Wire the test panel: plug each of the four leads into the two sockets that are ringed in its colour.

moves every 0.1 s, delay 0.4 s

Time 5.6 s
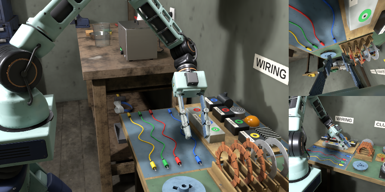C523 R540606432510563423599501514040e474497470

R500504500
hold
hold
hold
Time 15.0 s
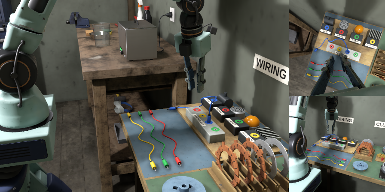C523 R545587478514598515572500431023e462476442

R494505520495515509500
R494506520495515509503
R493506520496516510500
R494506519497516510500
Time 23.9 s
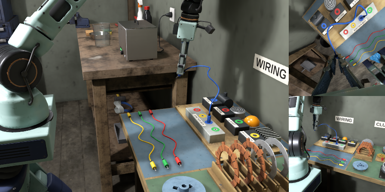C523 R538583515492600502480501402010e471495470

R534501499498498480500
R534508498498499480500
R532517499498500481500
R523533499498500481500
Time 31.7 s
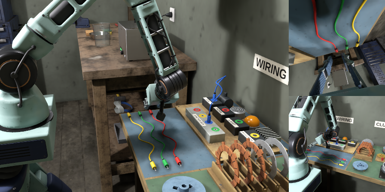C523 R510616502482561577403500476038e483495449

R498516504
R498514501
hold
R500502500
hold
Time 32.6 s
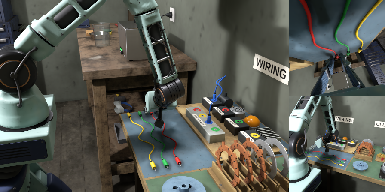C523 R509623503482561577403500476024e487500451

hold
hold
R500494501498500499500
R501484501493499498500
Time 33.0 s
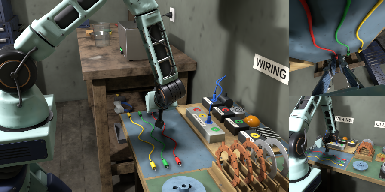C523 R509624503481561577403500476011e488500451

R503475501489497497500
R506473501486494496500
R510474500485491496500
R513476499484490495500
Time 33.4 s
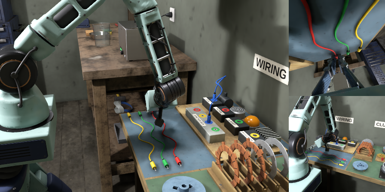C523 R509622503482563575403500476010e487499451

R514479499485490494500
R514480499485490494500
R515481499485490494500e483497517
R516482498486490493500
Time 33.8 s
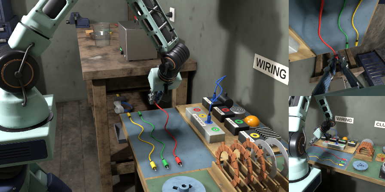C523 R512610503479579558406500466010e473488454

R515484498486490492500
R516486497486490491500
R515489498487490491500
R516491497487490491500
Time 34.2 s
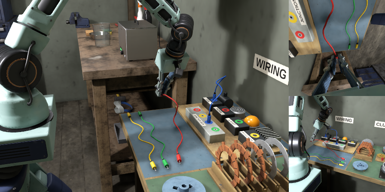C523 R519601503481591536412500453010e465485461

R517493496487490490500
R516495496488490490500
R516497495488491489500
R517498495488492488500
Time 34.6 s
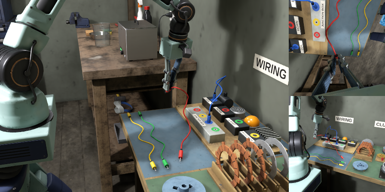C523 R526595501490598514420500440010e460485466

R517499495487494487500
R517500494487498487500
R517501494487500486500
R518501494487500486500
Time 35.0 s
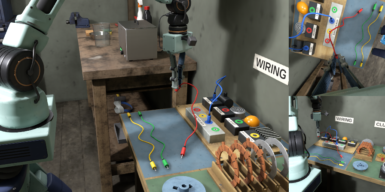C523 R533593499505600495430500429010e456487472

R518504494486500485500
R518509494486500485500
R514515495488499487500
R508521498491499490500
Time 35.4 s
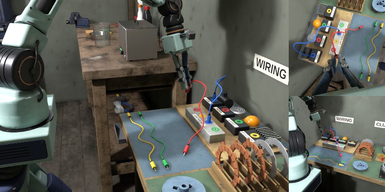C523 R541593497525594477432500427010e450490480

R502521499495500494500
R500518500
R500511499
R500506499
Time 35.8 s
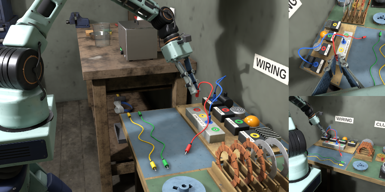C523 R547598495543582461433500426010e445500493

R499503500
hold
hold
hold
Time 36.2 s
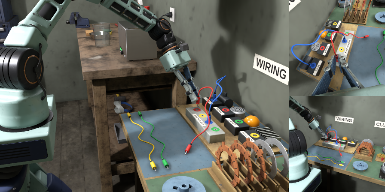C523 R548604495546579459432500426010e444506498

R500503500
R500506501
R500508501
R500509500
R500506500
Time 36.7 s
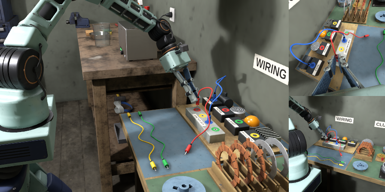C523 R548605495545579459432500426010e444506498

hold
hold
R499507500
R499512499
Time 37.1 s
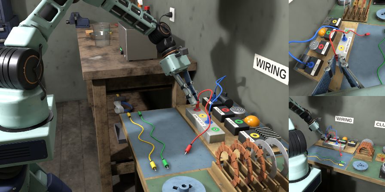C523 R548608495546579459432500426010e444508499

R498514499
R498515499
R498513499
hold
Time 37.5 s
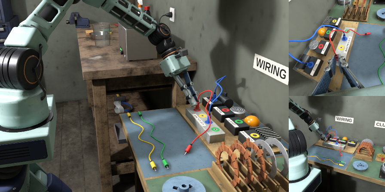C523 R548609495546579459433501426010e444509499

hold
R499505499
R500500500500500502514
R500498500
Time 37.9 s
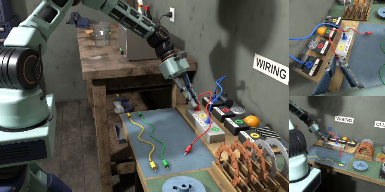C523 R547611495547578458433501426010e444511501

hold
hold
R499498501
R493488505501499501500
R487477508502497502500
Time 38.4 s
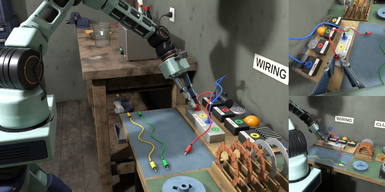C523 R547611495546578458433500426023e444510500

R485472501504492505500
R486473489506488508500
R490479482507486509500
R495487480506485510500
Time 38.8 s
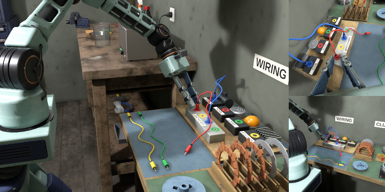C523 R546608496546579459433500426024e443508499

R497492481505485511500
R497493479505485511500
R497493480505485511500
R498494480504485511500
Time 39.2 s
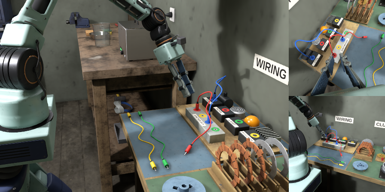C523 R540597493543586473446501416024e441490485

R498497480503485511500
R498498480503485511500
R499499480502485511500
R499500479501485512500
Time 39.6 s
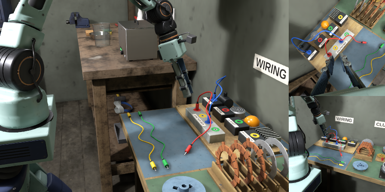C523 R539594484533594488467500406024e448480467

R499501480501485512500
R499502481500485512503
R499502480499484511500
R499502481499484511505
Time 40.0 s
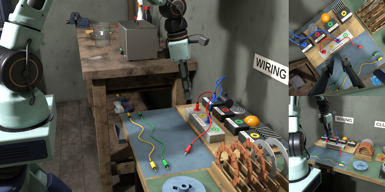C523 R539593475519598498489500401024e454477455

R499501481498485511500
R500502481497485511508
R500503482497485511500
R499503482496485511509
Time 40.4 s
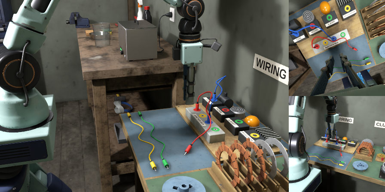C523 R538593466502600500513500401024e463479450

R499504482495485511500
R499505483495485510500
R500508483494485509503e516516508
R500511484494485509500e515518510
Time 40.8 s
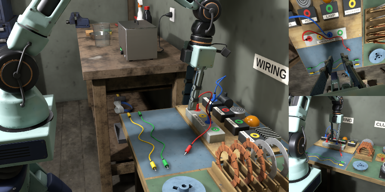C523 R538594458486599495535500406032e471484449

R500514487493485509500
R500517489492485508500
R500520492492485508500
R500523495492486507500
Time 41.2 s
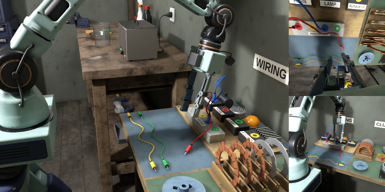C523 R538596450473595482556500417039e479491451

R500524498493488506500
R500522500495491504500
R500518500
R500513500
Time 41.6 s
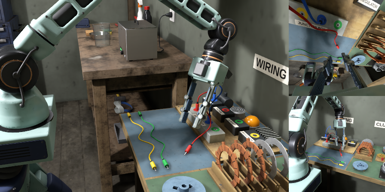C523 R538603445467588465573500432039e485500456

R500507500
R500504500500500500500
hold
hold
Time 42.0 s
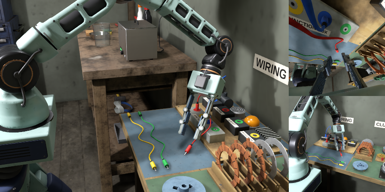C523 R538613445467582454581500442039e489508461

hold
R499508495501500499487
R499515491501500499485
R499517492501501499500
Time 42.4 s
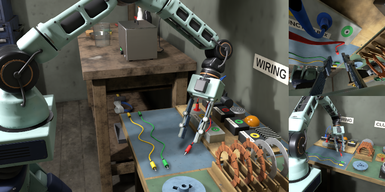C523 R538615445467582454581500442039e490509461

R500514496
R500508499
hold
hold
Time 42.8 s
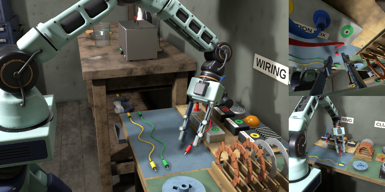C523 R538618443467583455581500442033e490510460

R500500500500500500476
R500500500
hold
hold
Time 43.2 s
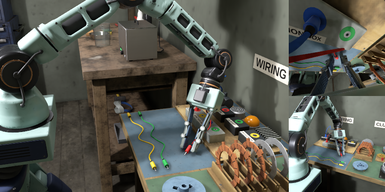C523 R538622442467583455581500441024e491511460

hold
hold
R500497500501499499500
R500485501503499498500
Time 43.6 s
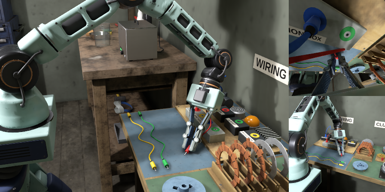C523 R538622442467583455581500441011e491511460

R500472502506497496500
R502465506509493494500
R505464511510490494500
R507466514510487495500
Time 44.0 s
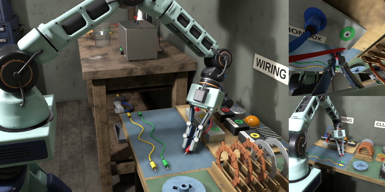C523 R538622442468584456581500442010e491511460

R508469513511486495500
R508470512511486495500
R508470513511486496500
R508471514511486497500
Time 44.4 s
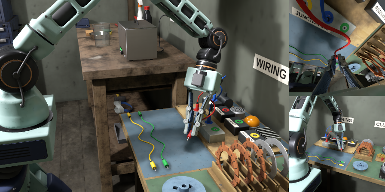C523 R539608445479591464586500450010e482496454

R510472514512486497500
R512475515512486497500
R514479517512486498500
R516483520513486499500
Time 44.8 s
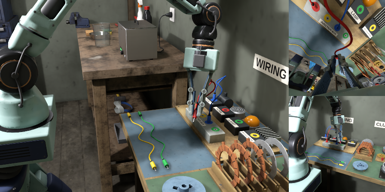C523 R542595450492597476595500470010e473485447

R518487520513486500500
R519493521512486500500
R521497522513486501500
R522499523513487501500
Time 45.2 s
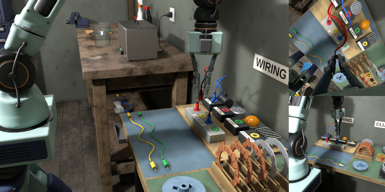C523 R547583457499600492600500491010e469481441

R524499524514489502500
R528500529516492503500
R532502532518497503500
R533508533518499503500
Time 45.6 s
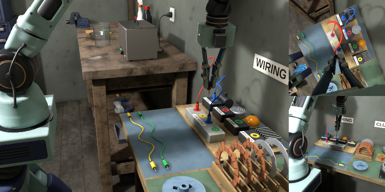C523 R555579467498599511599501513010e476485437

R532517531518500504500
R524532522517501504500
R515545511515501503500
R507543503512501502500
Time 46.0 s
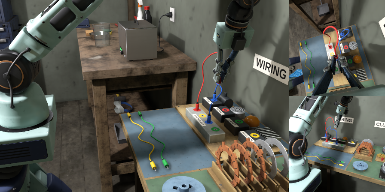C523 R567580479491594532597501525010e490498434

R502535500507501501500
R500525499503501500500
R499515500
R499508500
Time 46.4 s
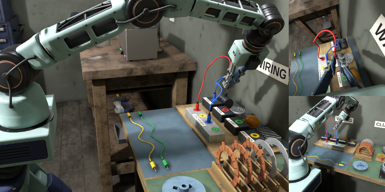C523 R577592489485583554597501526010e503520432

R500505500
R500502500
hold
hold
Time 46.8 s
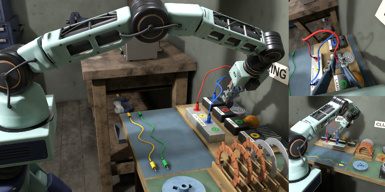C523 R578603488485579560597500525010e506526428

hold
R499504501
R499508501
R499511501
R500510500
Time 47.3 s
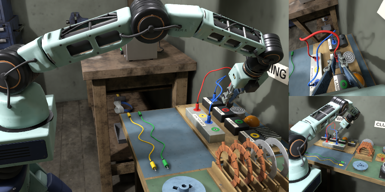C523 R578605489485579560597500525010e506526428

R501506500
hold
hold
hold
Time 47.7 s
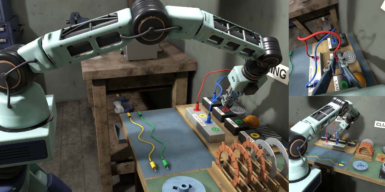C523 R577608489485579560597500525010e506527429

R499506500
R499511500
R498514500
R498514500e503505505
R498514500
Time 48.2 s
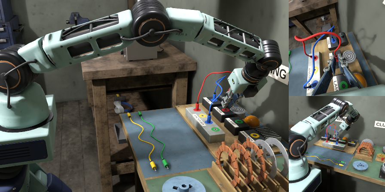C523 R577609489485579560597500525010e506528429

hold
hold
R499504501
R500500501498499501513
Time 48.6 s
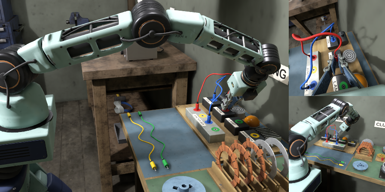C523 R577612489485578561597499525011e507529429

R500498501
hold
hold
R500498498
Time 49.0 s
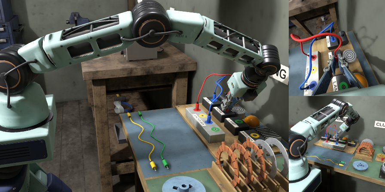C523 R577612489485578560597500525011e507529429

R502489491
R505477483
R506466475497500499500
R507460471494500498500
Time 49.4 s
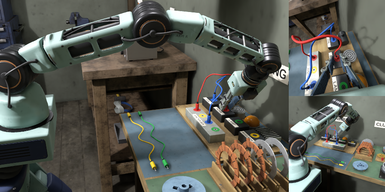C523 R577611489484579559597500525024e507529430

R507456472491500498500
R506455475488500498500
R500454479486500497500
R492455481485500496500
